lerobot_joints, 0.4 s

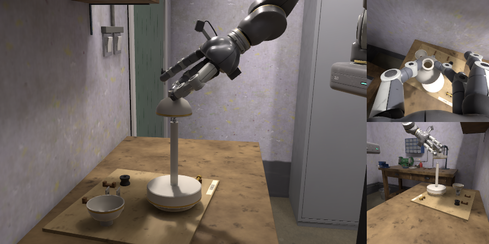R joints -47 27 -41 132 8 -25 117, 661 45 335, 78 -8 -62, -9 -100 2, 25, tips 0 -25 176, 30 95 176, 0 23 178, -30 95 176. Torso joints 925. Camera 856 937 482, -22 -94 -24, -97 23 1
{"j1.pos": -47.4, "j2.pos": 27.0, "j3.pos": -41.4, "j4.pos": 131.5, "j5.pos": 7.6, "j6.pos": -24.7, "j7.pos": 116.8, "grip.pos": 17, "thumb_x.pos": 0.0, "thumb_y.pos": -25.3, "thumb_z.pos": 175.7, "index_x.pos": 30.3, "index_y.pos": 94.8, "index_z.pos": 176.0, "middle_x.pos": 0.0, "middle_y.pos": 23.4, "middle_z.pos": 177.7, "ring_x.pos": -30.3, "ring_y.pos": 94.8, "ring_z.pos": 175.9, "t1.pos": 925.2}

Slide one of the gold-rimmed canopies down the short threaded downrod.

{"j1.pos": -33.3, "j2.pos": 24.6, "j3.pos": -34.6, "j4.pos": 133.2, "j5.pos": -7.7, "j6.pos": -28.7, "j7.pos": 121.5, "grip.pos": 7, "thumb_x.pos": 0.0, "thumb_y.pos": -12.4, "thumb_z.pos": 171.7, "index_x.pos": 30.3, "index_y.pos": 94.8, "index_z.pos": 175.9, "middle_x.pos": 0.0, "middle_y.pos": 3.0, "middle_z.pos": 170.5, "ring_x.pos": -30.3, "ring_y.pos": 94.8, "ring_z.pos": 175.9, "t1.pos": 924.4}
